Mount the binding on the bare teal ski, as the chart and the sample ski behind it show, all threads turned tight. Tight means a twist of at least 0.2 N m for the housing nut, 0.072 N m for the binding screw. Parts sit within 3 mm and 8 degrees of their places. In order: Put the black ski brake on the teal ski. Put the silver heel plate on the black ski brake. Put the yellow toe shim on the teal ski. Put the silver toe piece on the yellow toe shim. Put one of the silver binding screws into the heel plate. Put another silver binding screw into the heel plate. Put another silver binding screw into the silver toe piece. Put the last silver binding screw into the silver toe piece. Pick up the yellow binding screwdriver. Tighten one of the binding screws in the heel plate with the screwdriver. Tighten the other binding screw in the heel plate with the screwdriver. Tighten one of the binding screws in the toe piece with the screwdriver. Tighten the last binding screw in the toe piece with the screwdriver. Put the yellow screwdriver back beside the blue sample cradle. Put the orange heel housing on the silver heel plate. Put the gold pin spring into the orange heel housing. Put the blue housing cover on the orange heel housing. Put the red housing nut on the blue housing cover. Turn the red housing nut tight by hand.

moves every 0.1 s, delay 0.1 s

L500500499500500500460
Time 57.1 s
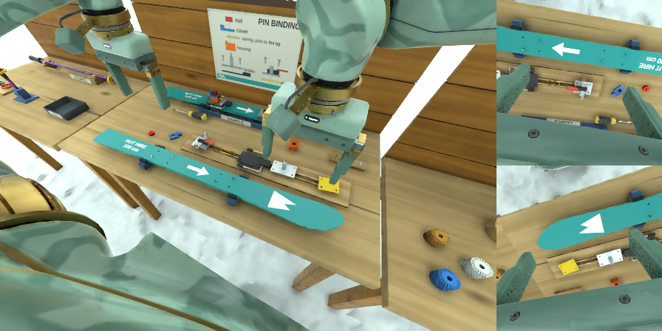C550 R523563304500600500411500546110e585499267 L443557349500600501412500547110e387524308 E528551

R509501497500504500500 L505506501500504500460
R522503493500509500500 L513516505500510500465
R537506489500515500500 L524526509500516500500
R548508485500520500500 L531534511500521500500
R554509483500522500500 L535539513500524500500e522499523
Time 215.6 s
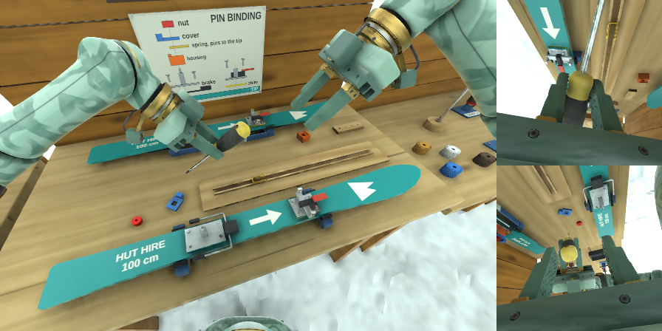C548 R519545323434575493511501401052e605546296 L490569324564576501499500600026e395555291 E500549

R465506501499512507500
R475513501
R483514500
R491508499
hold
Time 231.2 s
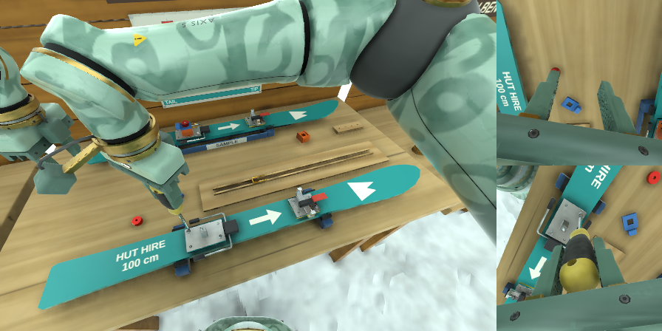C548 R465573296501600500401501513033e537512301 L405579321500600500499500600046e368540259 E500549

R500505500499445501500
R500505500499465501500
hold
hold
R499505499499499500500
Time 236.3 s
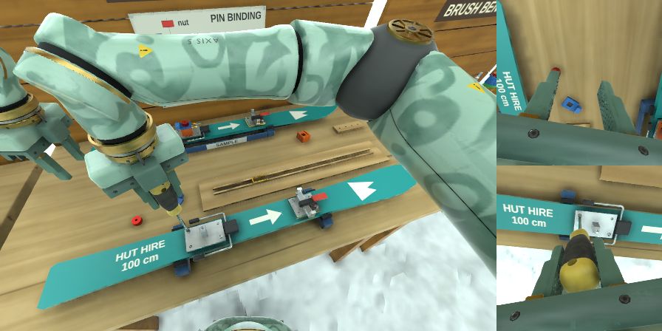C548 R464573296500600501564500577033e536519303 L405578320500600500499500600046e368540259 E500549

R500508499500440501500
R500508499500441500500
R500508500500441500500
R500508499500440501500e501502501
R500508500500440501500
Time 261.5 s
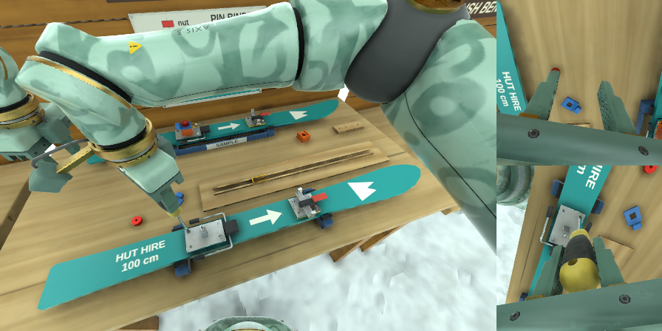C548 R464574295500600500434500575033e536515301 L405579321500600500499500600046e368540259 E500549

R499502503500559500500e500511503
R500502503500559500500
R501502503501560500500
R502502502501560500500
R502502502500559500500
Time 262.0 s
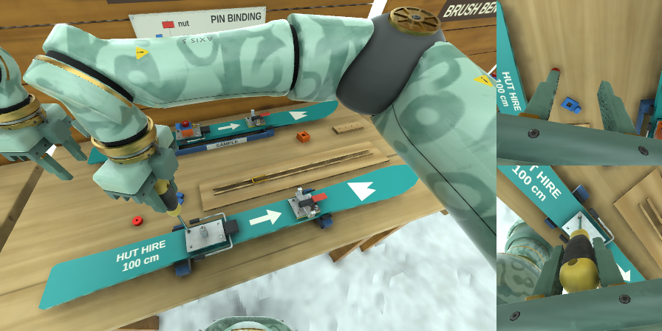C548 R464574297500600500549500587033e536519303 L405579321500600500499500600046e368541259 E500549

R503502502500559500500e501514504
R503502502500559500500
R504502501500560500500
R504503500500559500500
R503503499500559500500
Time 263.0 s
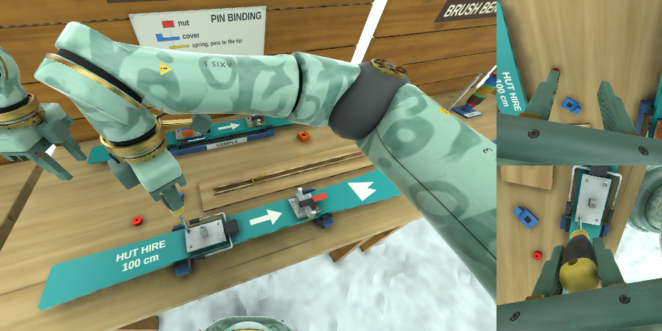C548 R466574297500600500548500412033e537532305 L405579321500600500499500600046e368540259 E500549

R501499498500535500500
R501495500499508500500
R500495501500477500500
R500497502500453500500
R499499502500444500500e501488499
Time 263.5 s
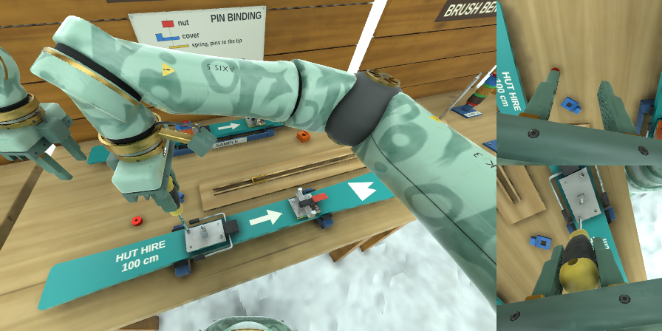C548 R466573297500600500544500410033e537530305 L405579321500600500499500600046e368540259 E500549

R498499502500442500500
R498499502500442501500
R498499501500442501500
R497499500500442500500
R497499499500442500500e496490497
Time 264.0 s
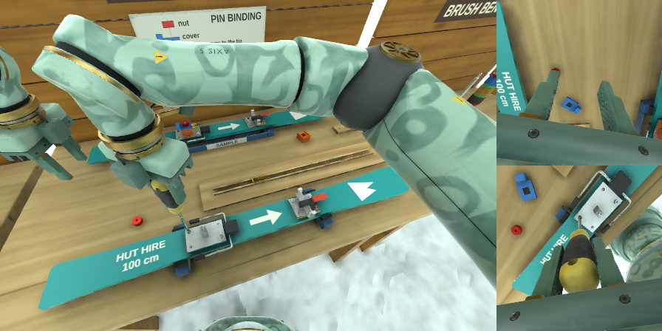C548 R465573298500600500600500500033e537523304 L405579321500600500499500600046e368540259 E500549

R497499499500442501500
R498499499500441501500
R499499498500442500500
R498499497500442500500e498495498
R498499497500441500500
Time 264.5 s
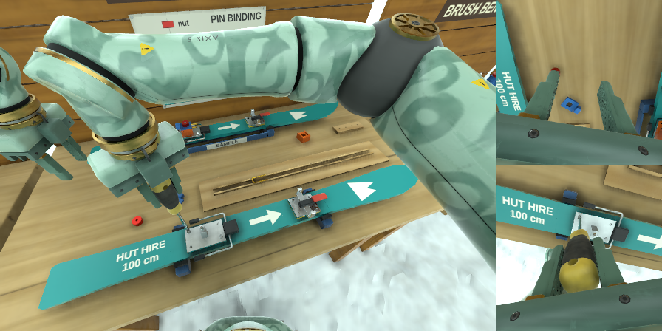C548 R464573297500600500554500584033e536519302 L405579321500600500499500600046e368541259 E500549

R500499497500442500500
R501499496499442500500
R501499496499441500500
R501499497500441501500
R502499497500442501500
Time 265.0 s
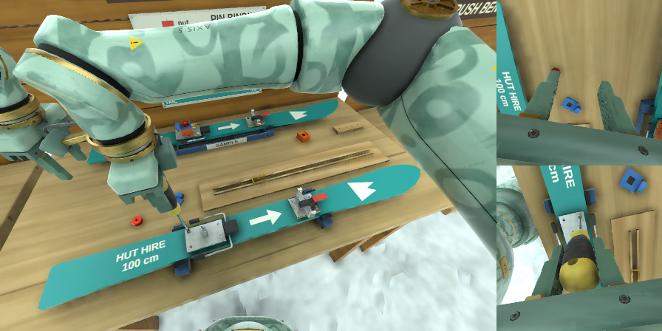C548 R464573295500600500438500579033e536514301 L405579321500600500499500600046e368540259 E500549

R503499498500441500500
R503500498500442500500e500496499
R503500499500442500500
R503501500500445500500
R503500500500466499500
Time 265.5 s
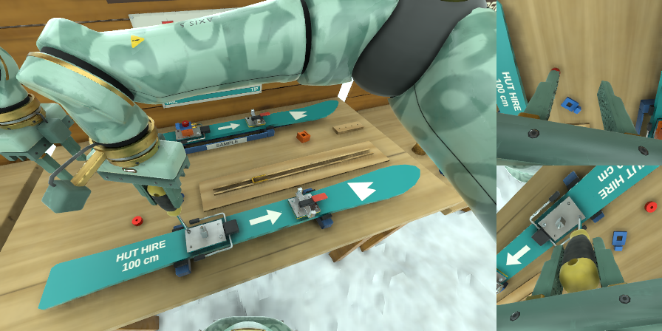C548 R465573295500600500402500481033e537511301 L405579321500600500499500600046e368540259 E500549

R502500499500488499500
hold
R500499499
hold
hold
R500503499
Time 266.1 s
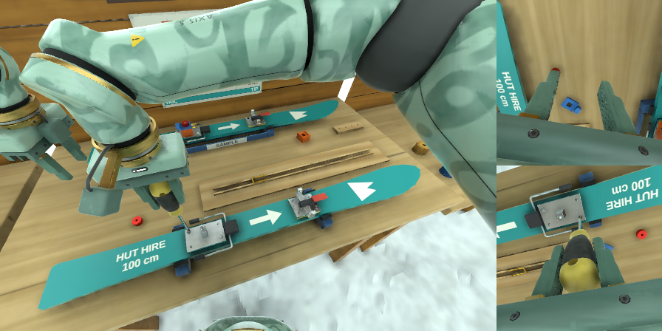C548 R465574295501600500404501471033e537511300 L405579321500600500499500600046e368540259 E500549

R499505499500504500500
R498504499500525501500
R498502499500547500500e498510503
R497502500500557500500
R497502501500559501500
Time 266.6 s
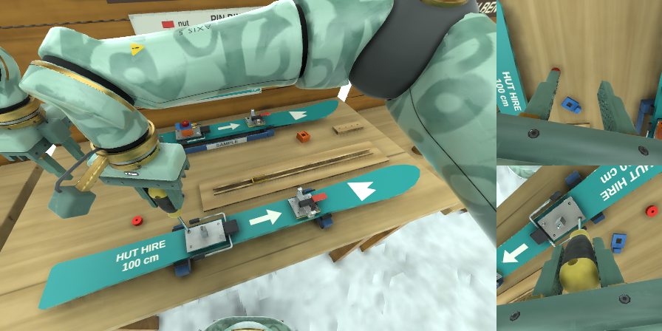C548 R464574295501600500408500540033e536514301 L405579321500600500499500600046e368540259 E500549

R498502502500559501500
R498502502500559500500
R498502503500559500500
R499502503500559500500
R500502503501559500500e502510503
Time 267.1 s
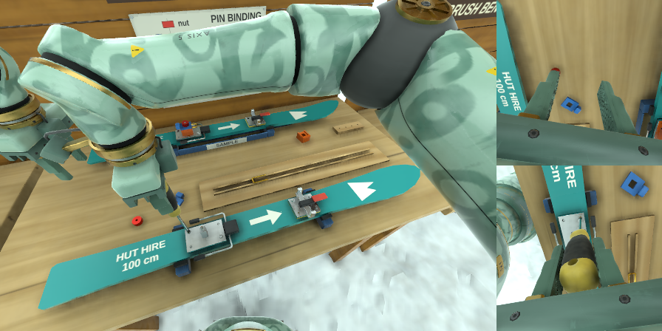C548 R463574296500600500484500599033e535516302 L405579321500600500499500600046e368540259 E500549

R501502503501559500500
R502502503500559500500
R502502503500560500500
R503502502500559500500e502514504
R503502502500559500500
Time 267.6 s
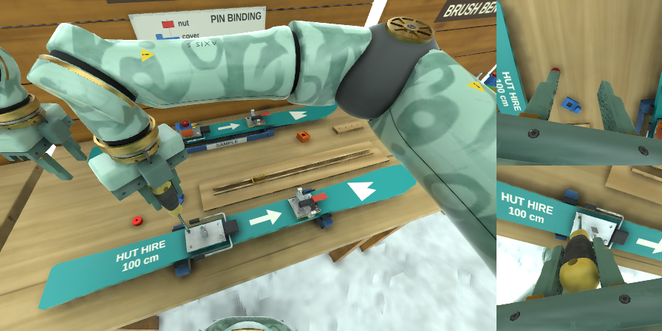C548 R464574298500600500588500548033e536522303 L405579321500600500499500600046e368540259 E500549

R504502501500560500500
R504502500500560500500
R504502499500559499500
R503502499500559499500
R503502498500559499500e500517502
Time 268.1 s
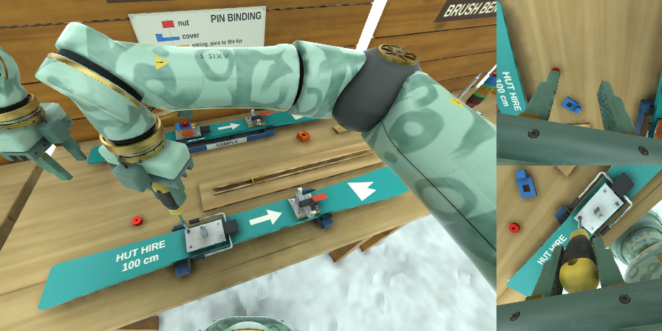C548 R466574297500600500581500442033e538527305 L405579321500600500499500600046e368540259 E500549

R503502497500559500500
R502502497500560500500
R502502497499555500500
R501498498499534500500
R501495499499508500500
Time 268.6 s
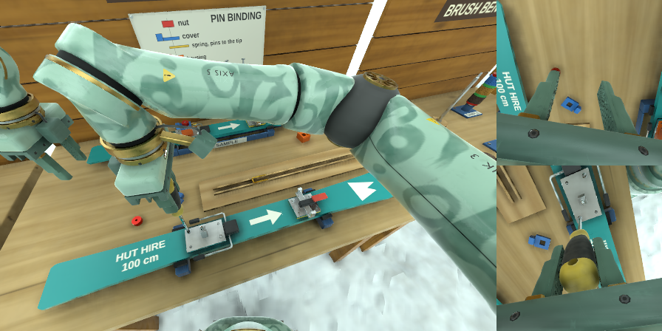C548 R467574296500600500510500401033e537534305 L405579320500600500499500600046e368540259 E500549

R500495500500478500500
R499497502500454500500
R499499503500443500500
R499499503500442501500e501489499
R498499502500442501500
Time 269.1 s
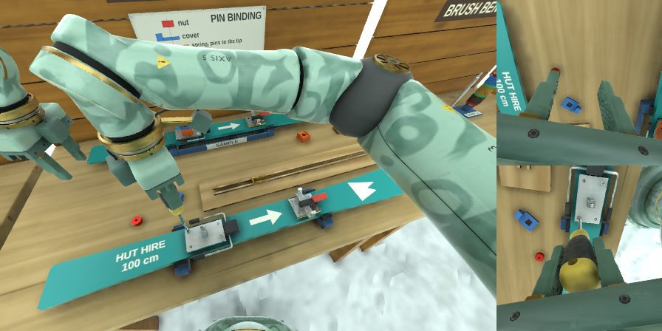C548 R466573297500600500578500437033e538528305 L405579321500600500499500600046e368540259 E500549

R497499501500441500500
R497499500500442500500
R497499499500442501500
R497499499500441501500
R498499499500441500500e498494498
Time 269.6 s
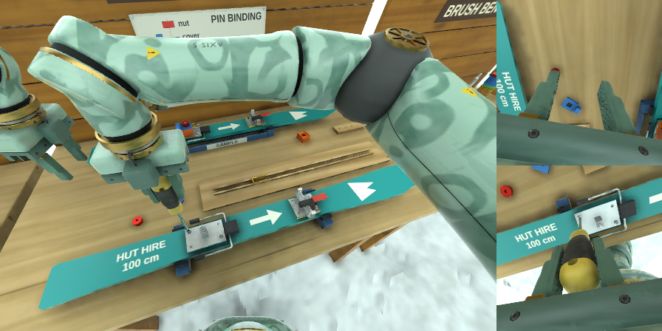C548 R464573298500600500590500543033e537521303 L405579321500600500499500600046e368540259 E500549

R498499498500441500500
R498499497500442500500
R499499496500442500500
R499499496500441501500
R500499497499441501500
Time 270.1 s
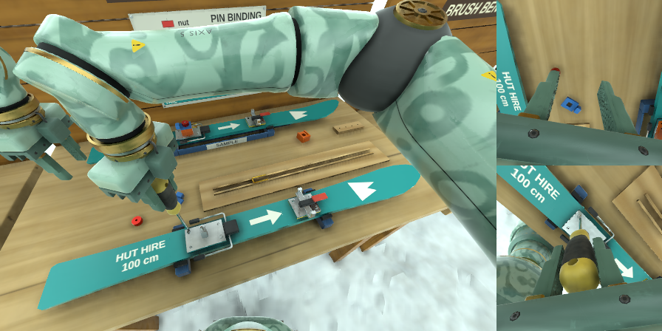C548 R463573296500600500501500600033e536516302 L405579321500600500499500600046e368540259 E500549

R501500497500442500500
R502499497500442500500
R502499496500442500500e500496499
R503499497500442500500e501498500
R503500498499441500500
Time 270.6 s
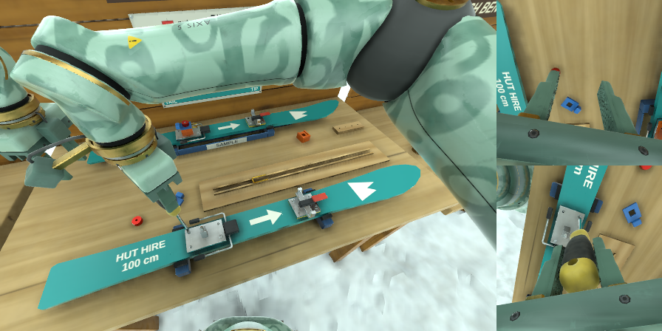C548 R464573295500600500410500544033e536513301 L405579321500600500499500600046e368540259 E500549

R504500500499441500500
R503500500500446500500
R502500499500467500500
R501500499500489500500
R501500500500498500500
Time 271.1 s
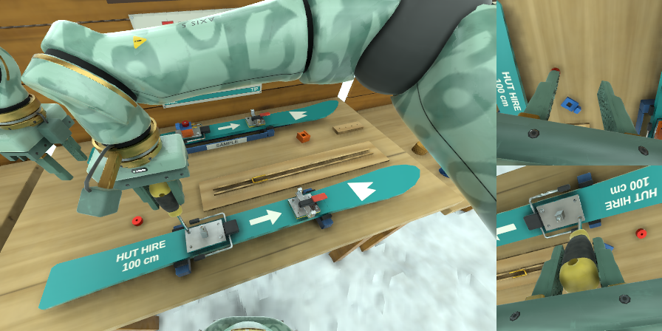C548 R465574295500600499404500471033e537512301 L405579321500600500499500600046e368540259 E500549

hold
R500499499
hold
hold
hold
R500499499
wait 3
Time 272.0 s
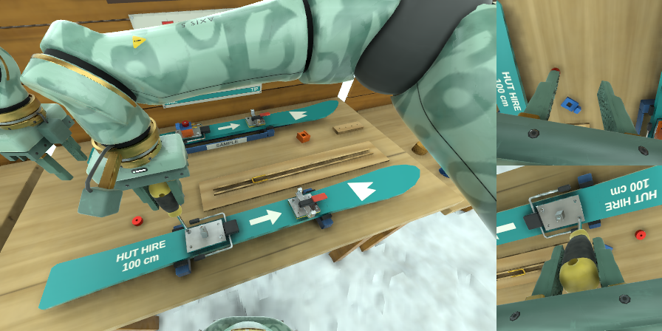C548 R465574294500600499404500471033e537511301 L405579321500600500499500600046e368540259 E500549

R501503499
R501506499501504500500
R499504500501524500500
R497501500500547500500
R497502501500557500500
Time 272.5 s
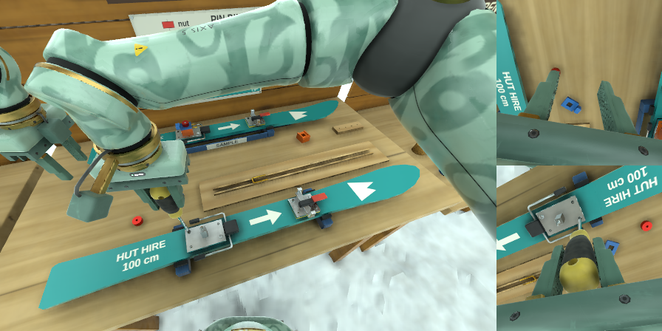C548 R464575294500600500402500518033e537513301 L405579321500600500499500600046e368541259 E500549

R498502501500559500500e498510503
R498502502500559500500
R499502503500559500500
R499502503500559499500
R500502502500559499500
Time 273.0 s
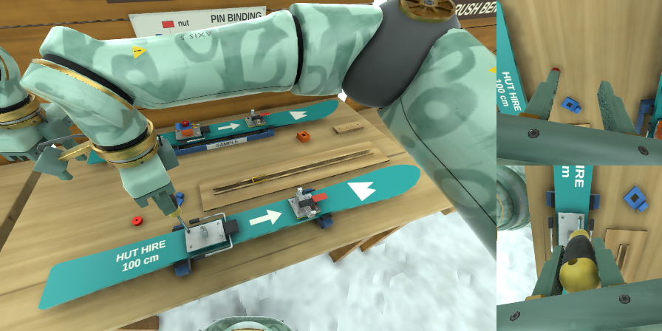C548 R463575296500600500463500593033e536516302 L405579321500600500499500600046e368540259 E500549

R501502502500559499500e501511503
R502502502500559499500
R503502501500560499500
R503502501499560499500
R503502500499559499500
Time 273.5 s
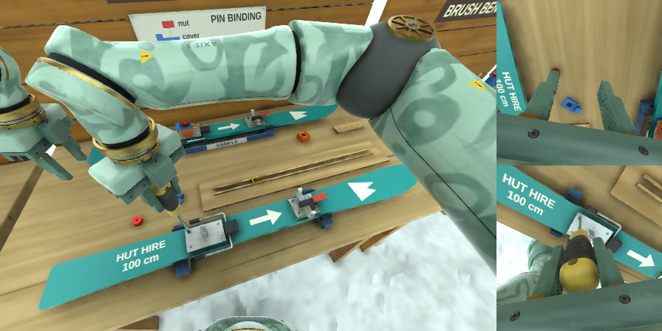C548 R464575297499600501568500574033e536521303 L405579321500600500499500600046e368540259 E500549

R503502499499559499500e501514503
R503502498499559500500
R503502497498559500500
R502502497498559500500
R501502497498560500500
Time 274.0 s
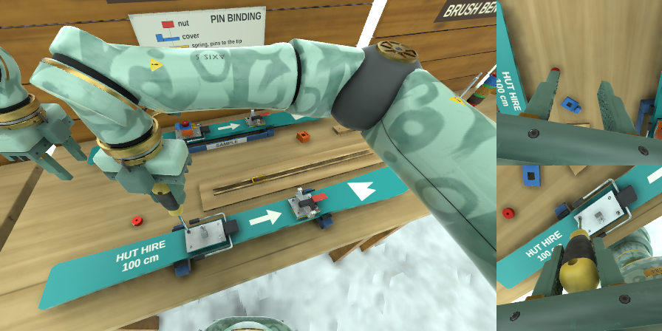C548 R465575297501600502592500461033e537526304 L405579321500600500499500600046e368540259 E500549

R500502496498559501500
R500502496499559502500e499521502
R499502497499559501500
R499502498499555501500
R499498498499535502500
